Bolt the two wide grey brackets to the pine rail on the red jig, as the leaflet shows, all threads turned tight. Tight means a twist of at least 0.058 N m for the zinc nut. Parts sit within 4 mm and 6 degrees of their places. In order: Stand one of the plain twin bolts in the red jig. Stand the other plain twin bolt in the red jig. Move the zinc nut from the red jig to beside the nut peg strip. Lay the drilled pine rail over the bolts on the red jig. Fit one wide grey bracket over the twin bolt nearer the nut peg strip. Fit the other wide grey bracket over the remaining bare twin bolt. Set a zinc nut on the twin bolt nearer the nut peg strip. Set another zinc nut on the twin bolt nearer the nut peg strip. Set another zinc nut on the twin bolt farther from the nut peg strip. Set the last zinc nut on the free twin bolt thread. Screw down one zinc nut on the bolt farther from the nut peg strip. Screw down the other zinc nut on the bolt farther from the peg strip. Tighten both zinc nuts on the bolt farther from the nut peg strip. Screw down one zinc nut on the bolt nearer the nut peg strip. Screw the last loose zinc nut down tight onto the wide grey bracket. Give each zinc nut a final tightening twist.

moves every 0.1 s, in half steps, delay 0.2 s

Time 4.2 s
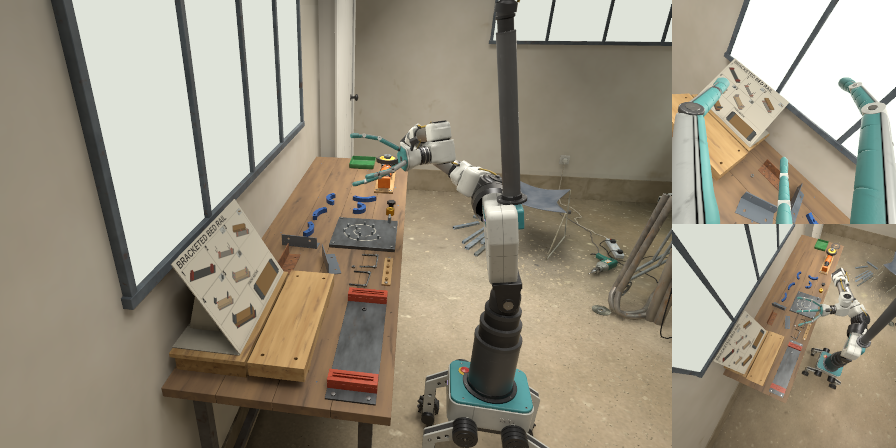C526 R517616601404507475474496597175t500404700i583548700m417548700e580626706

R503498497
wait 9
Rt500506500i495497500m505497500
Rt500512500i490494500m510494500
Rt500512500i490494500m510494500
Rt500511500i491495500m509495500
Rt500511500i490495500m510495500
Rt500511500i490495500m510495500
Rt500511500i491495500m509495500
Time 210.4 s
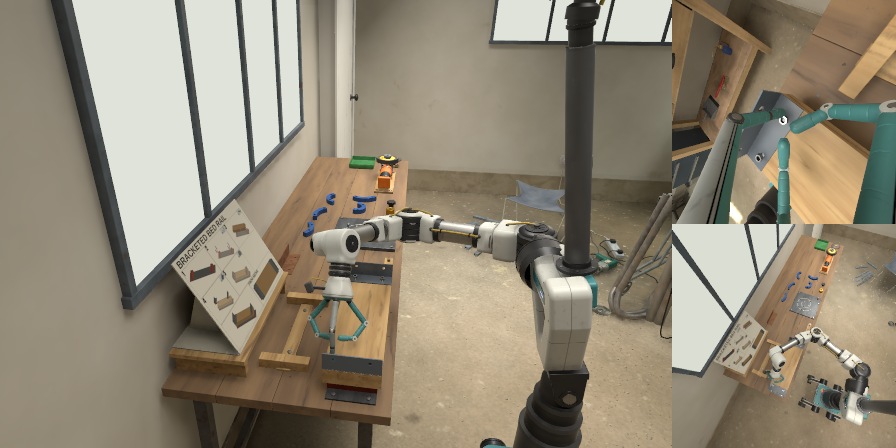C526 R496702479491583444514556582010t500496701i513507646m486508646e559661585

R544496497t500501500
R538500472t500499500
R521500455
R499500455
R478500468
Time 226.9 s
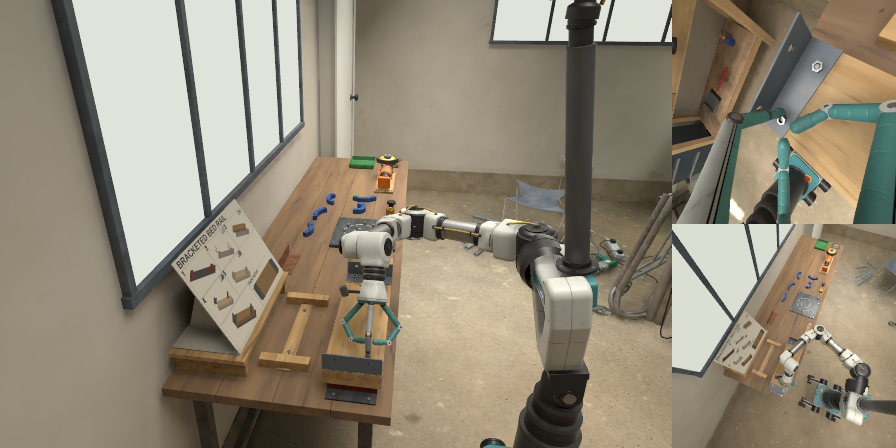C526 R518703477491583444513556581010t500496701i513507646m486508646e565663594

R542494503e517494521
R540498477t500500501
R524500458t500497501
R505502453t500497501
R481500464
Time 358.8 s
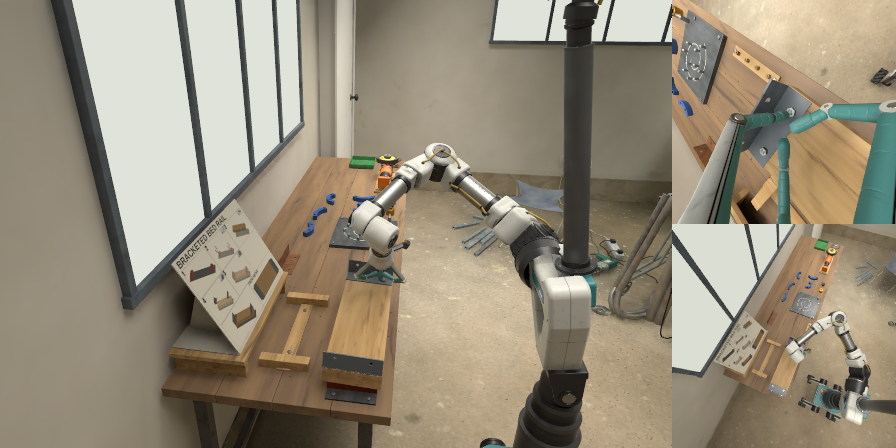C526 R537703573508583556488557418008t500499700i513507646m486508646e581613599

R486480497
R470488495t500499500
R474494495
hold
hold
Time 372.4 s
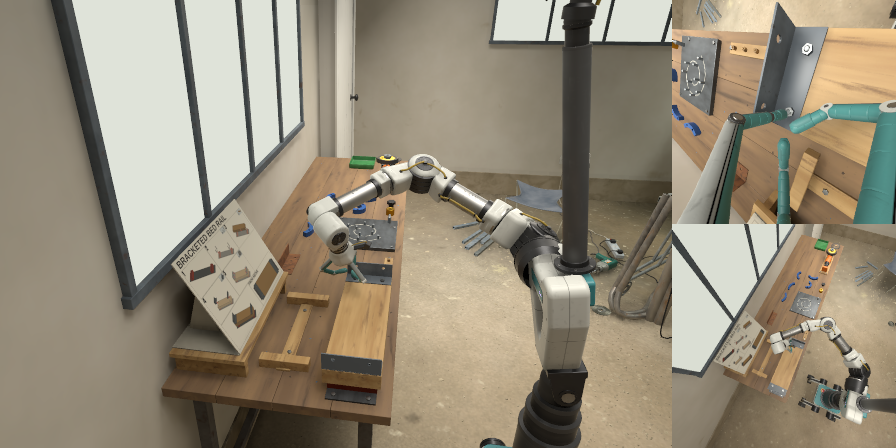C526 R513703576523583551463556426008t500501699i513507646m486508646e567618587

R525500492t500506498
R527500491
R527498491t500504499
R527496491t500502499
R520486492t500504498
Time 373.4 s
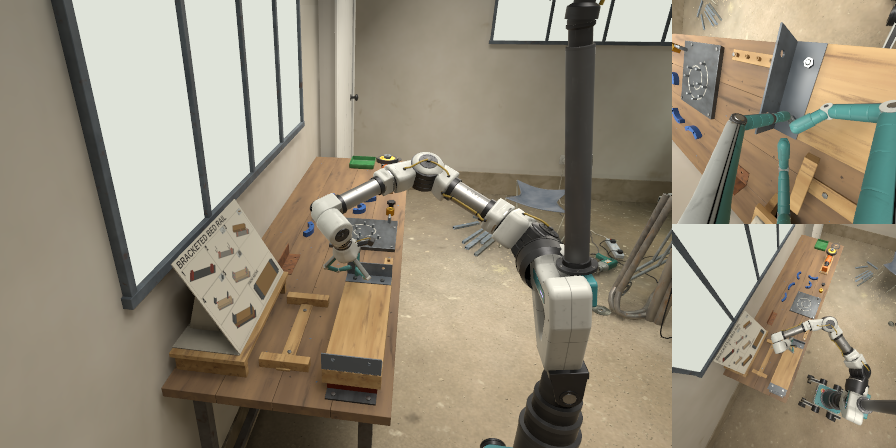C526 R515700577525583551463556426011t500505698i513507646m486508646e569617588

Rt500497501
hold
hold
R503466497
R510432494500496500500
R535410484500486500500
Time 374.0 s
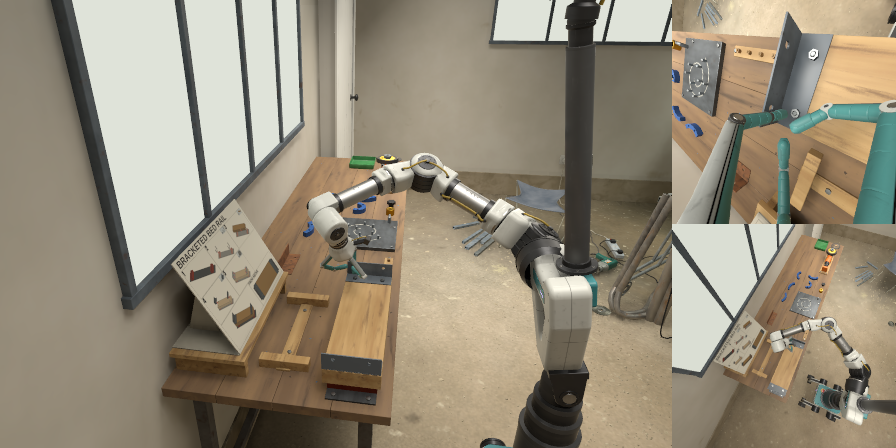C526 R513700577525583551464556426008t500500700i513507646m486508646e568617588

R564416472500474500500
R588456462500462500500e557458533
R596502459500458500500
R579552466502466499500
R553582477502478499500
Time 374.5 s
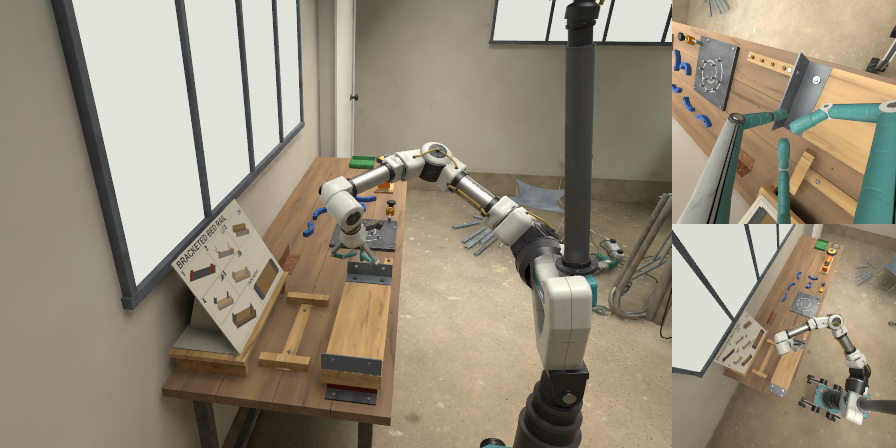C526 R523686573515583554476556421008t500500700i513507646m486508646e578607593

R527584487
R512566493499496498500
R505536496
R504516499
hold
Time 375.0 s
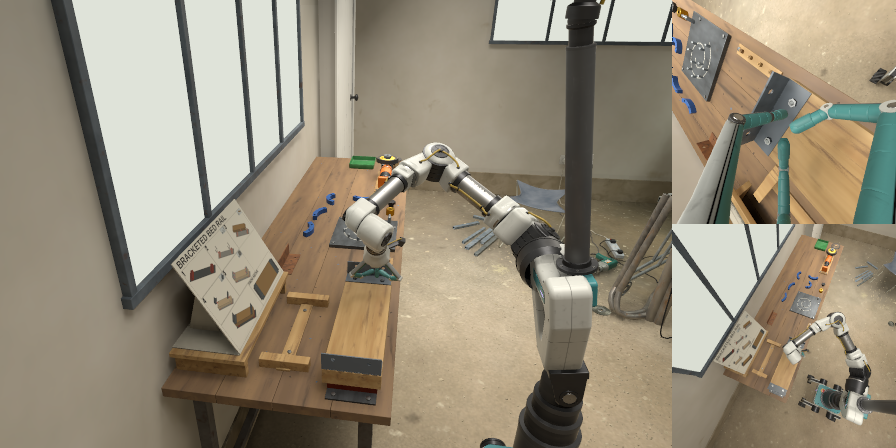C526 R532700569508582556487557419008t500500700i513507646m486508646e577612595

hold
hold
R503498503
R506498509500498500500
R513500506
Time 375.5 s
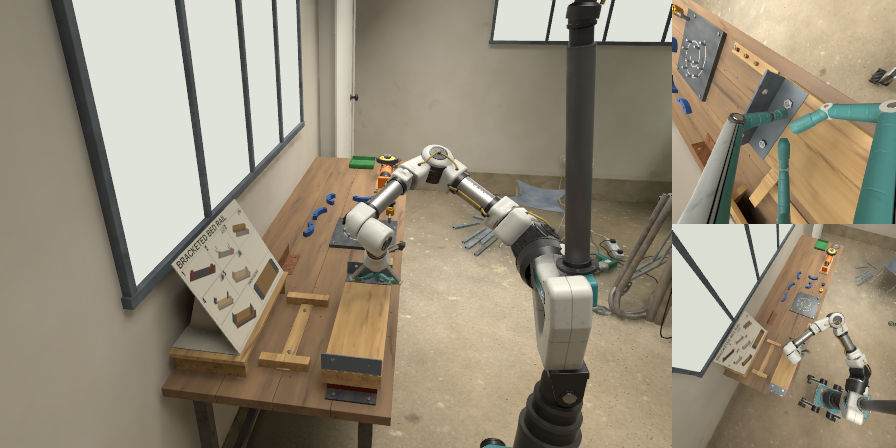C526 R532703570508582556488557418008t500500700i513507646m486508646e577613596

R521502498
R524502490
R524500490
R525498492
R524498495
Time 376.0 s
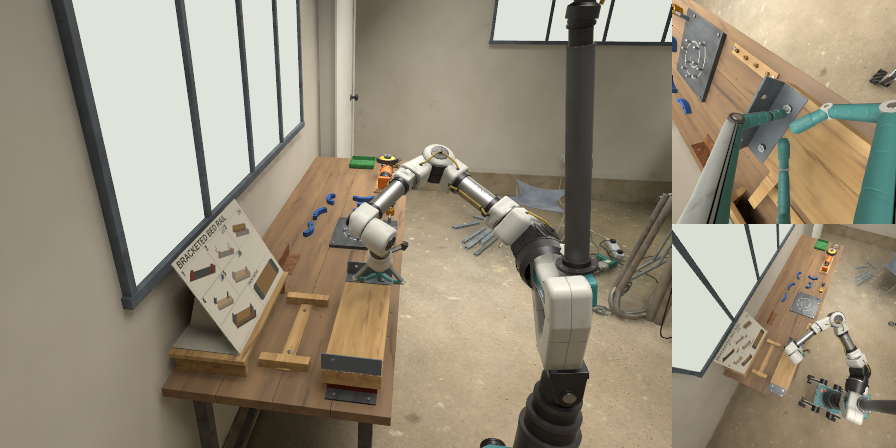C526 R534703570507582556488557418009t500498700i513507646m486508646e579613597

R522498496499502498500t500503499
Rt500504498
hold
Rt500504498
Rt500505499
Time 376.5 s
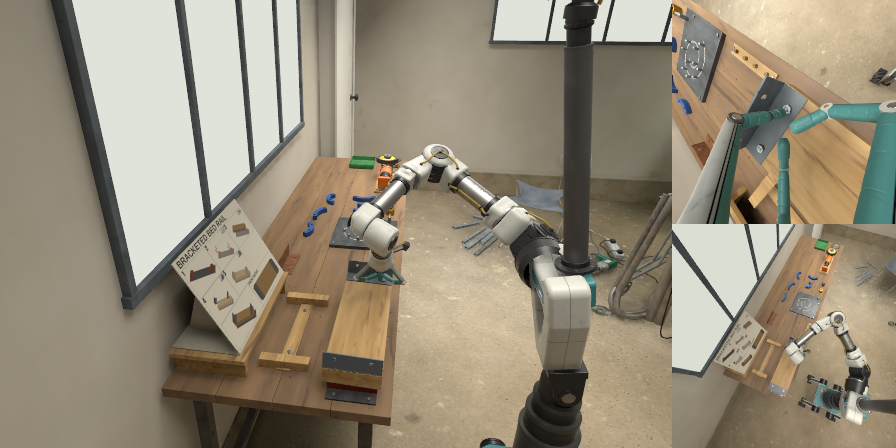C526 R535703570506583556488556418009t500498700i513507646m486508646e579613598

hold
hold
R519500494t500505498
R520500496
hold
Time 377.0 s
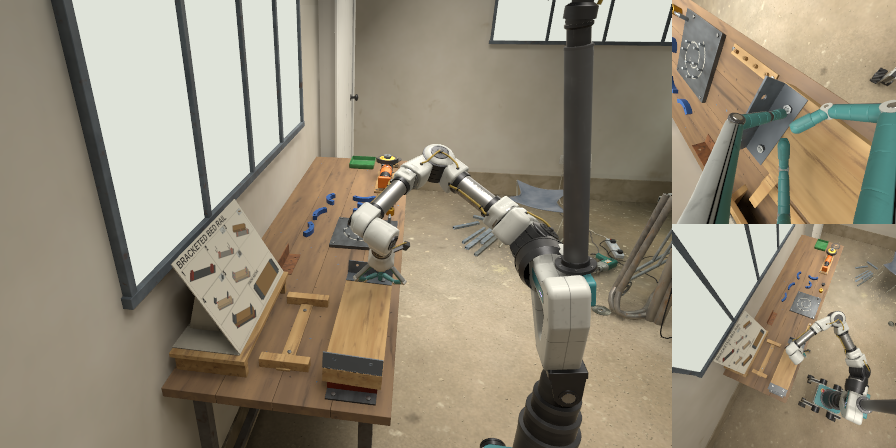C526 R535703570506583556488556418008t500499700i513507646m486508646e579613598

R520500496t500505498
Rt500505498
R520500496
hold
R520500496
hold
R520500496
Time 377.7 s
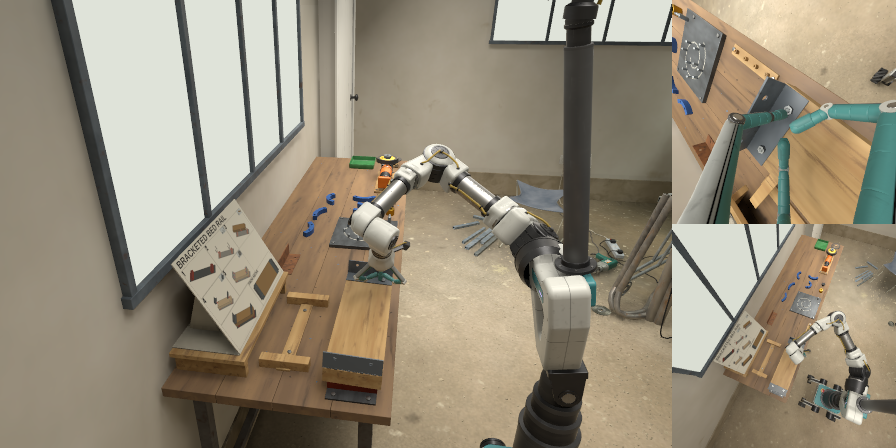C526 R535703571506583556487556418008t500501699i513507646m486508646e580613598

R521500498
R522500500
R522500500t500503499
R524500501t500502500
R525500503t500501500e506500504
R525498503
R522494502t500501499
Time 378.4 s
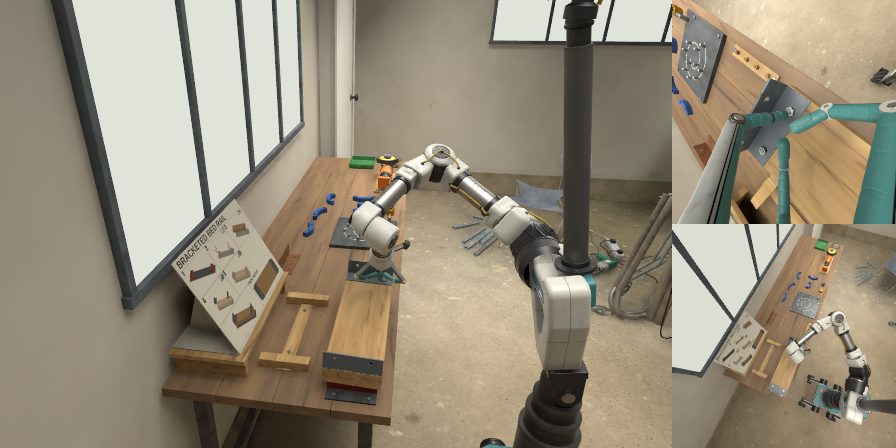C526 R535703572506583556487556418010t500503699i513507646m486508646e581613599

R506484500
R496482501
R484482498
R473486496t500499501
R474494495t500498501
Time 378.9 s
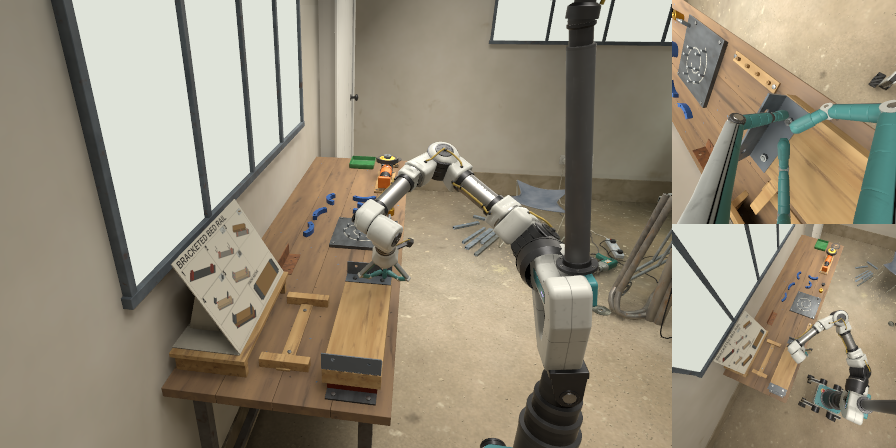C526 R538701573508583556488556418009t500502699i513507646m486508646e582612600

hold
hold
hold
hold
hold
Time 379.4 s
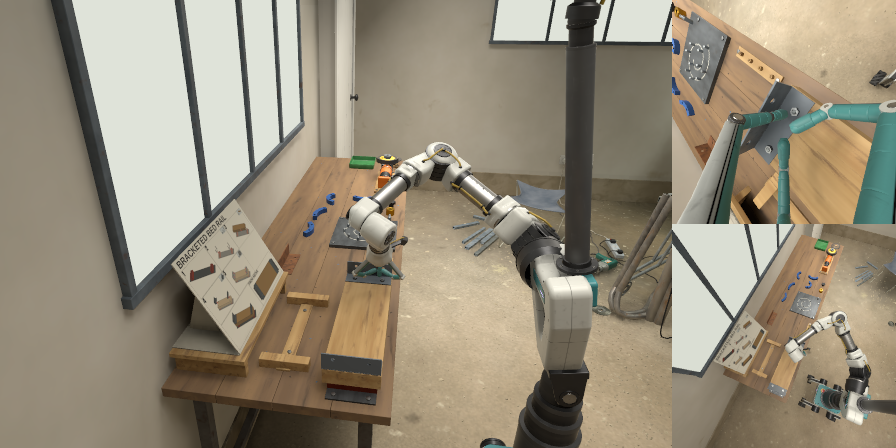C526 R534700573508583556488556418008t500500700i513507646m486508646e581612598

R492508497500528500500
R486516497500552500500
R491520493502550499500
R506512489
R521502483
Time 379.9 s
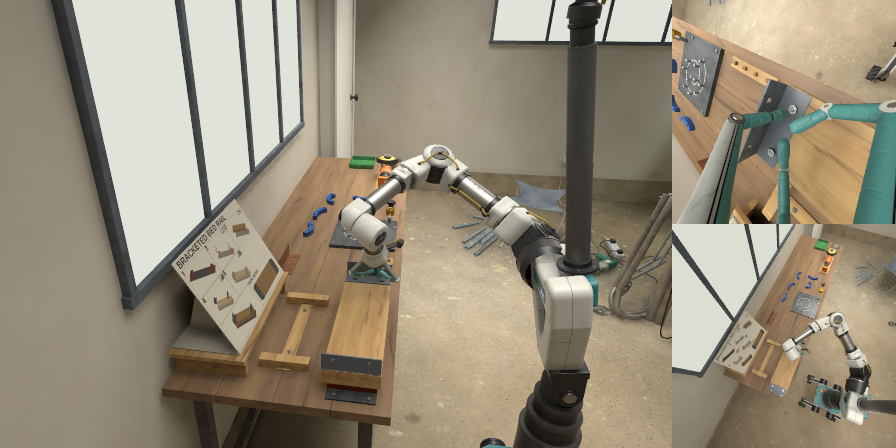C526 R533703572520583553471556423008t500500700i513507646m486508646e576615596

R524498484
R523500487
hold
Rt500503499
Rt500504499
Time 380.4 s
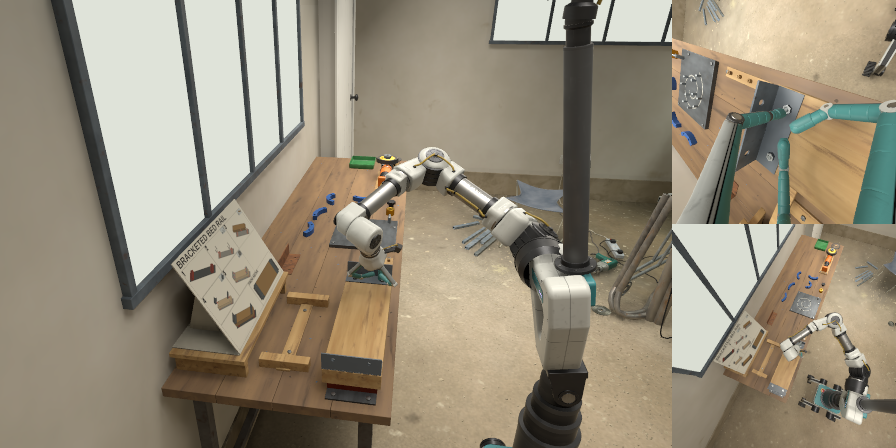C526 R534703571521582553468557424009t500497700i513507646m486508646e576615595

R518498491
Rt500505498
hold
Rt500506498
R518498491
Rt500506498
R519498493t500506498
Rt500507498
hold
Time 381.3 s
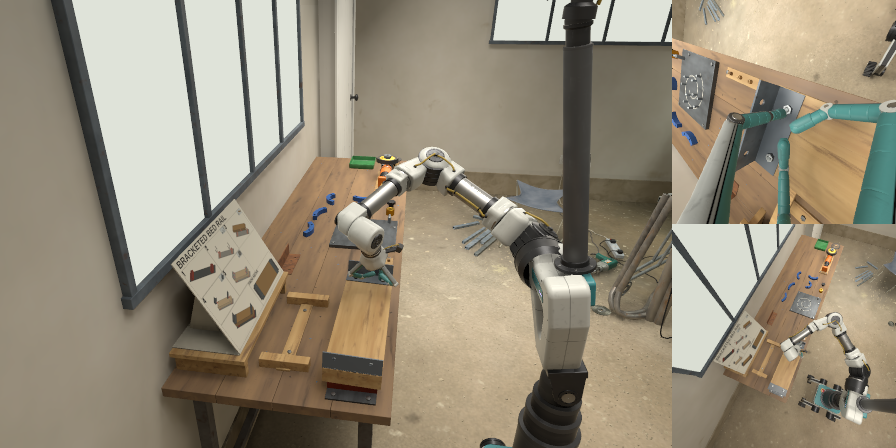C526 R535703571521582553468557424009t500499700i513507646m486508646e576614596

Rt500506498
R518500491
hold
R520500492
hold
R520500492
R521500494t500505498
hold
R522500496
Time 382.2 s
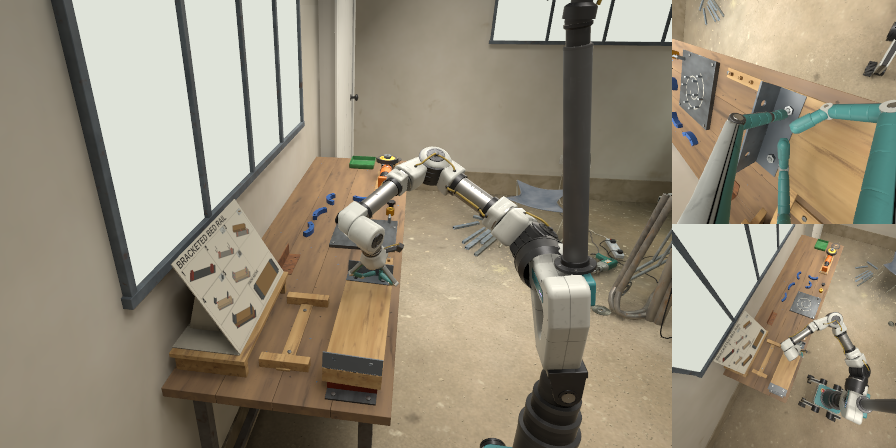C526 R535703572520582553467557424008t500501699i513507646m486508646e577614596

R523500497
R523500499t500503499
R525498498t500501499
R525494497t500499500
R525488497499500496500t500498501
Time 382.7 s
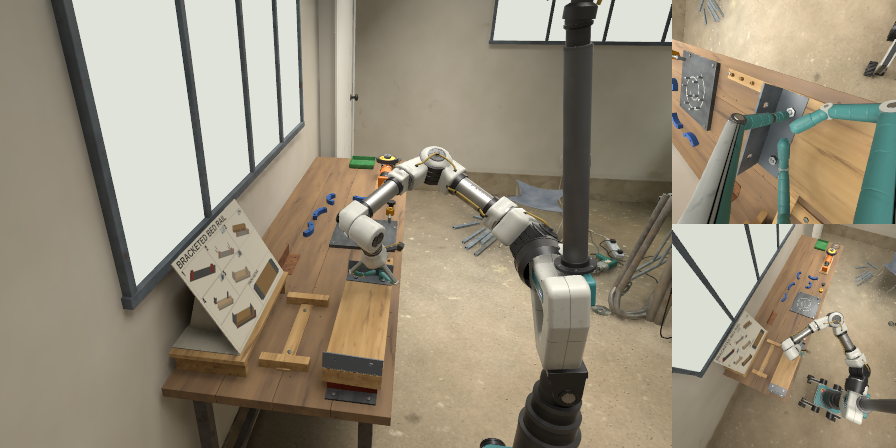C526 R536703573520582553467557424011t500505698i513507646m486508646e578614597

R520480496t500497502
R493480499
R471488503t500498501e493498492
R474496504e489500489
R486496502
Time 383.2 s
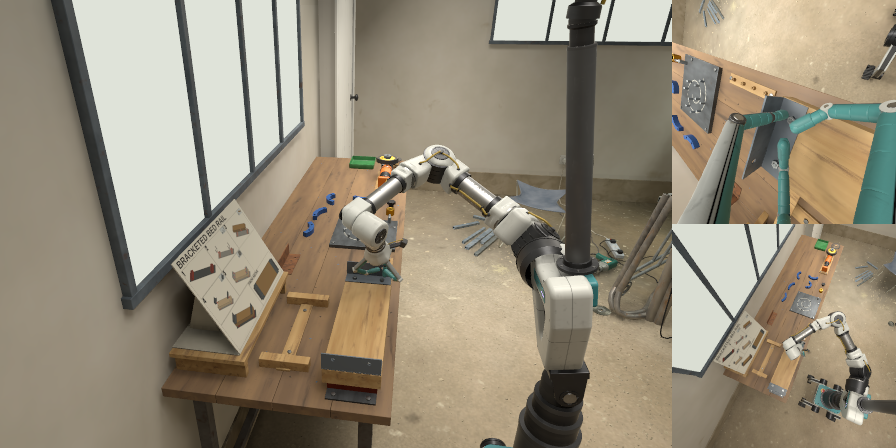C526 R538700573522582552468557424009t500502699i513507646m486508646e579614598

hold
hold
hold
R494510496
R488520492
R495520487500502500500
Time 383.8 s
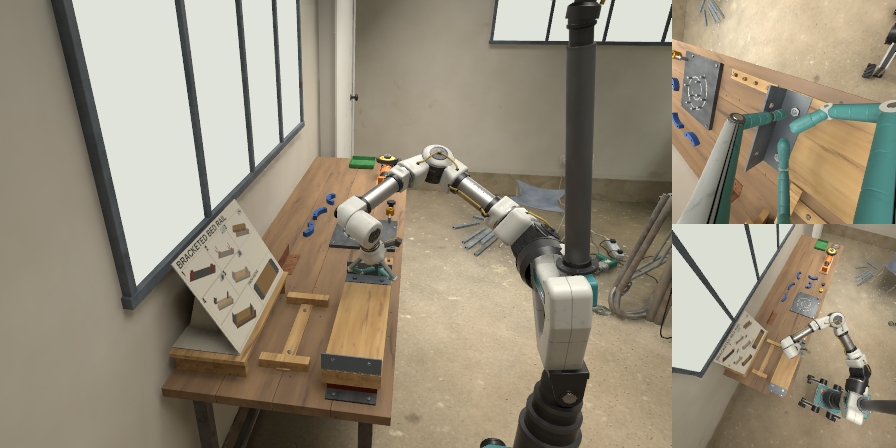C526 R535700573522582552468557424008t500500700i513507646m486508646e578613596

R509512484
R521502483
R524500484
R521500487
R522498489
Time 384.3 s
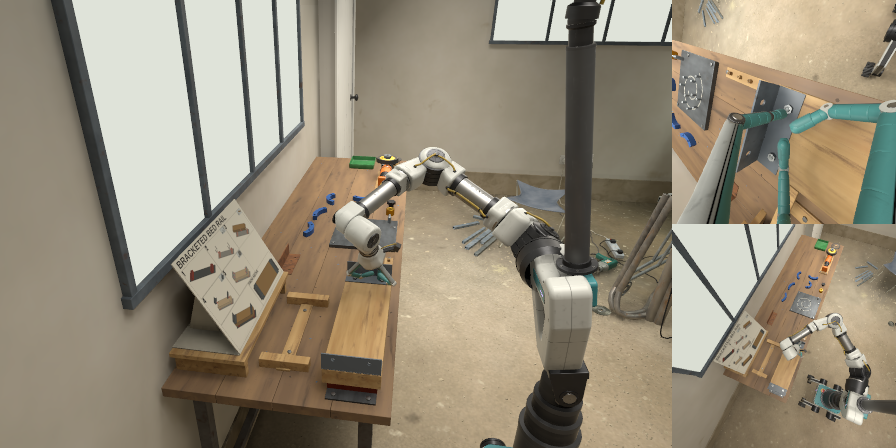C526 R534703571522582552467557424009t500498700i513507646m486508646e576615595

Rt500503499
Rt500504499
Rt500504498
Rt500505498
hold
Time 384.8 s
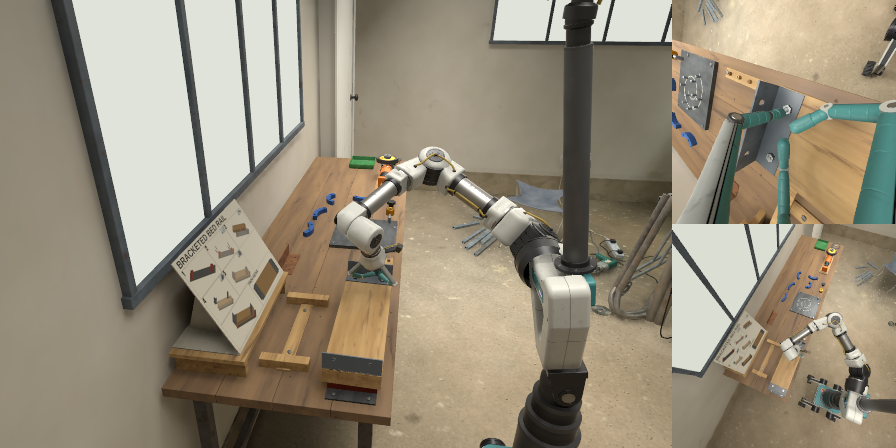C526 R535703571521583552467556424009t500498701i513507646m486508646e576614596

Rt500505498
Rt500506498
R518500491
hold
R519500493t500507498
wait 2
R519500493
hold
Rt500506498
